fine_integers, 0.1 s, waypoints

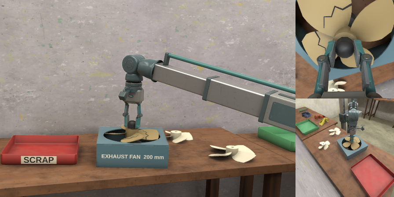R 548 -652 134, 0 0 -100, 75 -66 0, 32. Base. Camera 1110 935 524, -36 -92 -17, -93 36 4
54846,-65236,13433,28599,12966,-27,3233,0,0,0

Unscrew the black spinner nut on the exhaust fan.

54829,-65090,13334,23242,21108,-19,137,-57,2,0
